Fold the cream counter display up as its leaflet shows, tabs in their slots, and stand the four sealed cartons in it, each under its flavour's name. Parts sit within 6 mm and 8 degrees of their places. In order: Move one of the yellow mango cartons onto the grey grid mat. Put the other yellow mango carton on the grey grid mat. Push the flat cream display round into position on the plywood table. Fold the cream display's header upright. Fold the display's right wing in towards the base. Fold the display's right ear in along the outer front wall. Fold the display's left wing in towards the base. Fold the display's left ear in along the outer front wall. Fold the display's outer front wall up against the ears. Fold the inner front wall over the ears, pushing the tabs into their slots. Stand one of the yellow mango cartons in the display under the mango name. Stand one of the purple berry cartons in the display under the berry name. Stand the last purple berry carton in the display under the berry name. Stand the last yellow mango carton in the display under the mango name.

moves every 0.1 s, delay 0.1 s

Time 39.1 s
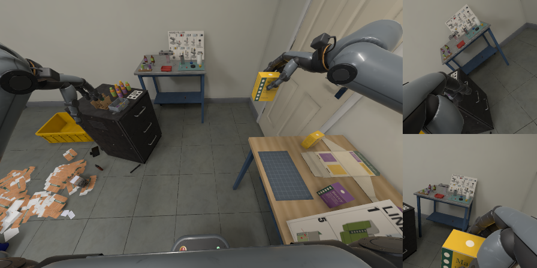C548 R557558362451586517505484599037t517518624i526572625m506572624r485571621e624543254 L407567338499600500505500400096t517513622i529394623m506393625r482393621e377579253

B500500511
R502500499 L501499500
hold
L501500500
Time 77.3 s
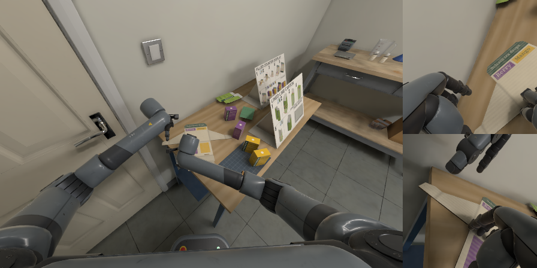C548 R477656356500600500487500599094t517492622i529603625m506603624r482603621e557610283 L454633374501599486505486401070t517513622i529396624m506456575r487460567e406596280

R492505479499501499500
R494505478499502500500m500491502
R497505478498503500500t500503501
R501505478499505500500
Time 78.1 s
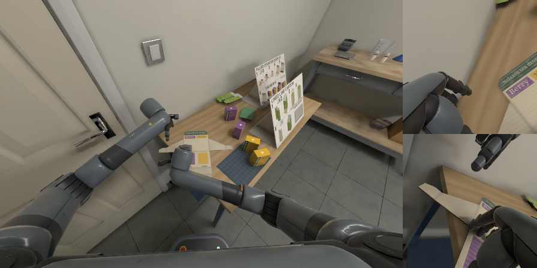C548 R475656341500600501496499600093t517493623i529603625m506603625r482603621e557615275 L454633374501599486505486401070t517513622i529396624m506456575r487460567e406596280

Rt500502501
Rt501502501
hold
Rt501501500m500491500
R502503498 L501500500t500499501i500499500
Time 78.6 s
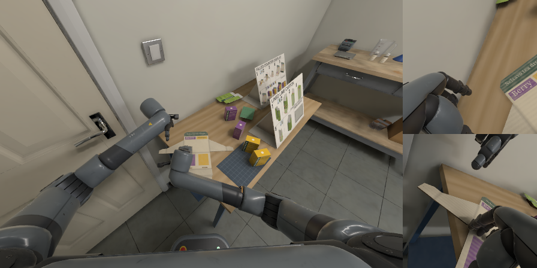C548 R475656339500600501496499600091t517495623i529603625m506603625r482603621e557616274 L454633374501599486505486401070t517513622i529396624m506456575r487460567e406596280

R502500498 L503501501
R503495499i500499500r500499500 L505501502t501496502i500502501
R504489500499500500500t500497500 L508502502t500490503i499510503
R507488500500498500500t499499501i500497500m500501500r500497500 L510502503t500496501i500504501
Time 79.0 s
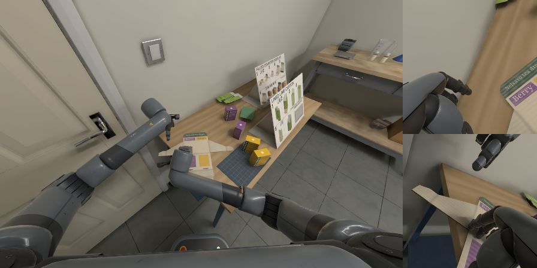C548 R475655338500600500497500600086t517496623i529602625m506596625r482603621e557616273 L455633374501599486505486401069t517512622i529396624m506456575r487460567e407596281

R515494498500495500500t499499501m500504500 L510503503t500496501i500503501
R520500497499492500500t500503500i500496500m500502499r500496500 L510503503t500487502i499510501m500501498r500500498
R522502497499491500500t500505501i500499501m500499500r500496500 L511503503t500497500i500499499m500501500r500500501
R522503497500491500500t500500499i500499500m500499500r500499500 L510503503t500498499i500498498m500500501r500500501
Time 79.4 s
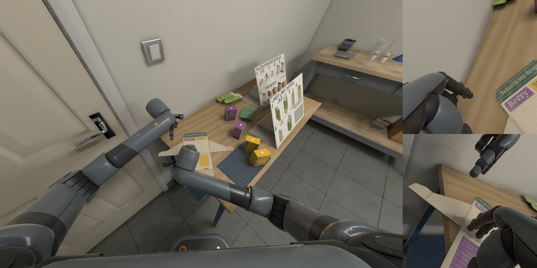C548 R481652338500600499490501599087t517494624i528599625m506597625r483600621e564616272 L459634376501599486505486401056t517503624i528405627m506456574r487460566e410596282

R521503497500492500500t500503500i500496500m500497500r500496500e527495496 L510503503i501496498r500500501
R521503497500492500500t500502500i500498500m500499500r500495500 L510503503t500499499i500501499
R522503497500491500500t500501500i500501500m500499500r500499500 L510503503t500496499i500504500
R520504497499492500500t500504500i500497500m500495500r500496500 L510503502t500495498i500505500
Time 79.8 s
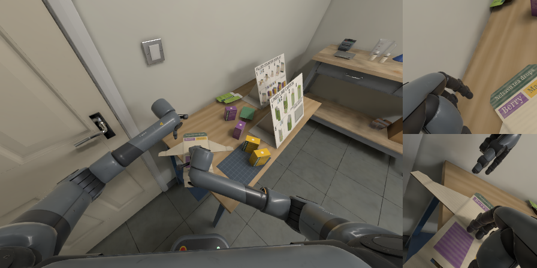C548 R490653336500600499477501597080t517498624i528595625m506595625r483595621e575614270 L464635377500599486505486401053t517501624i528405625m506456575r487460567e413596284

R514506498499494500500i500497500r500496500 L510502502t500495495i500505499
R508507499 L509502503500501500500t500495493i500504496
R503506500500499500500t500502500i500497500 L509503503t500496493i500505493
R502506500 L510503503t500496493i500504493
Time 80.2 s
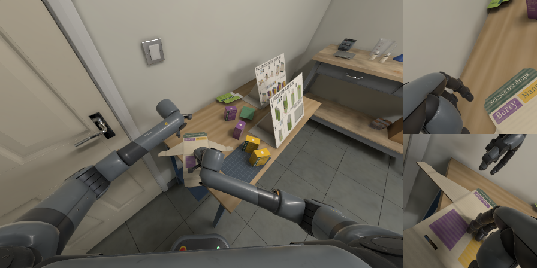C548 R496655336500600499468501595074t517502624i528593625m506591624r483591621e582612268 L468636378500599486505486401043t517493619i527412624m506456575r487460567e416596286

L510503503t500495493i500504493
Ri500501500 L510503504t500495493i500504493
Rt500507500i500498500m500497500 L511503504t500495495i500505493
Rt500512500i500495500m500496500 L511503504t500495498i500505495
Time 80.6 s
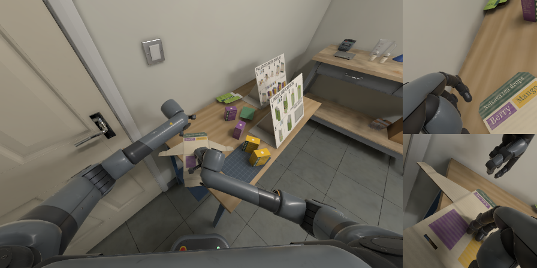C548 R496655336500600500467500595072t517502624i528592625m506591624r484590621e583612267 L472638380500599486504486401034t517487610i527418614m506456575r487460567e420596288

Rt500513500i500494500m500495500 L510504503t500495499i500505497
Rt500513500i500493500 L510504503t500495500i500505499
Rt500508500i500495500m500499500 L509503504t500495500i500505500
Rt500503500 L509502504i500505500
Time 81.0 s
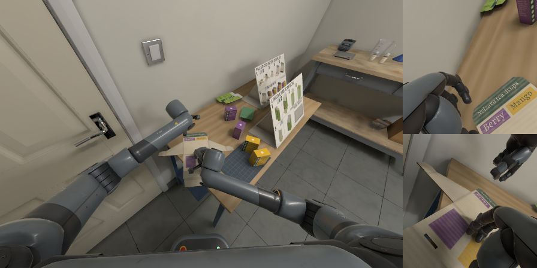C548 R497655336500600499467501595063t517508624i527589625m506587624r484590621e583612268 L476639381500599486504486401025t517481608i527425609m506456575r487460567e423596290

Rt500501500i500498500m500502500 L506502503i500505500
Rt500499500i500499500 L504502502
Rt500498500 Lt500498500
Rm500502501 Lt500497498i500505498m500500498r500500499
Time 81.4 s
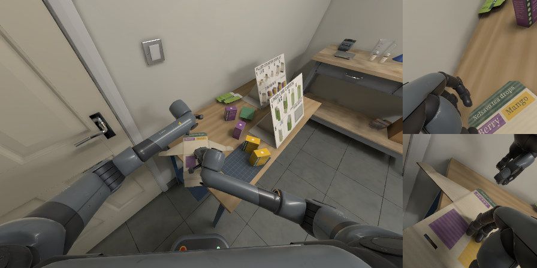C548 R497655336500600499467501595062t517509624i527588625m506588624r484590621e583612268 L479640382500599486504486401018t517478608i526431609m506456575r487460567e426596291

Rt500497500i500501500 Lt500501500i500499500m500501500r500501500
Lt499500500i500499500r500500501
Rt500497500 Lt500501501m500500501r500500501
hold
Rt500496500 L500501501
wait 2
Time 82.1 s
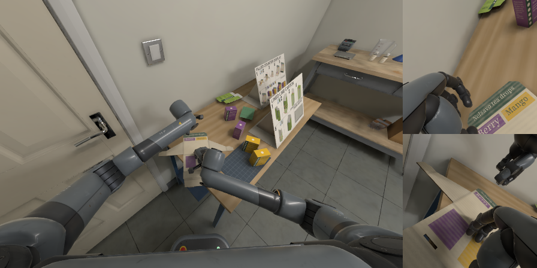C548 R497655336500600499467501595063t517508624i527589625m506588624r484590621e583612268 L479640382500599486504486401016t517477608i526431609m506456575r487460567e426596291

hold
R501508499
R501511499
R501513499
R501514499
R502515499
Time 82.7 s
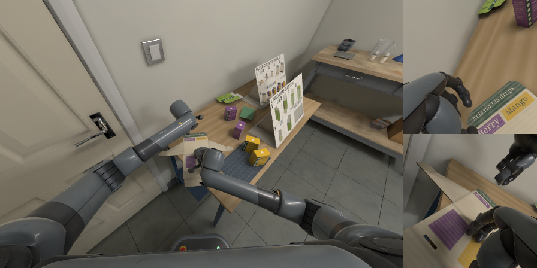C548 R496655337500600499468500595064t517507624i527589625m506587624r484590621e582612268 L479640383500599487504487401016t517477608i526431609m506456575r487460567e426596291

R502514499
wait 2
L503507507497499499500
L505513513495498499500
L508522520494497500500
